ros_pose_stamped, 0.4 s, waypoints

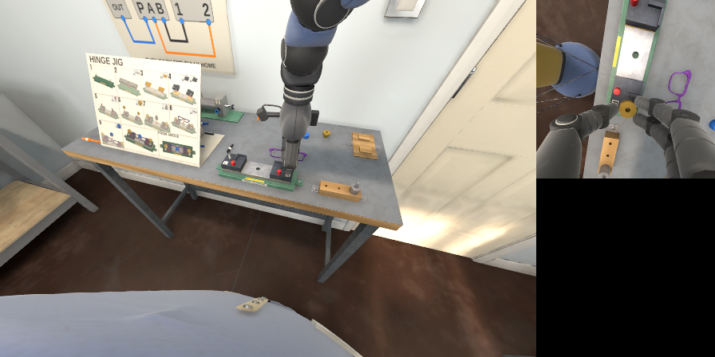R 493 112 81, 1 1 -100, 97 26 1, 24, tips 0 -23 176, 15 24 178, -15 23 178. Base. Camera 127 28 426, 61 25 -75, 38 -93 0
pose: {position: {x: 0.4930, y: 0.1120, z: 0.0813}, orientation: {x: 0.608, y: 0.794, z: 0.008, w: 0.001}}
gripper: {position: 0.0241}
thumb: {thumb_x: 0.0000, thumb_y: -0.0233, thumb_z: 0.1764}
index: {index_x: 0.0152, index_y: 0.0235, index_z: 0.1778}
middle: {middle_x: -0.0152, middle_y: 0.0231, middle_z: 0.1777}
base: {forward: 0.0000, left: 0.0000, turn_left: 0.000}

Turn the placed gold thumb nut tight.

pose: {position: {x: 0.4921, y: 0.1125, z: 0.0815}, orientation: {x: 0.654, y: 0.757, z: 0.008, w: 0.000}}
gripper: {position: 0.0065}
thumb: {thumb_x: 0.0000, thumb_y: -0.0183, thumb_z: 0.1764}
index: {index_x: 0.0152, index_y: 0.0201, index_z: 0.1771}
middle: {middle_x: -0.0152, middle_y: 0.0191, middle_z: 0.1777}
